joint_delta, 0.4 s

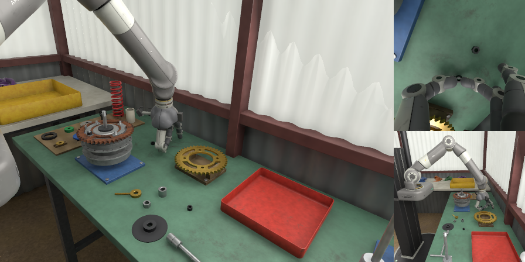R joints -27 48 -22 99 24 39 -63, 636 123 757, 8 6 -99, 79 60 10, 6, tips 0 -17 159, 30 94 176, 0 13 160, -30 95 177. Torso joints 705. Base. Camera 140 -581 1243, 61 66 -44, 75 -66 5

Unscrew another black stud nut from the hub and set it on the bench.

R502505505502504490501494t500510495i500500500m500486492r500500500 B500500500
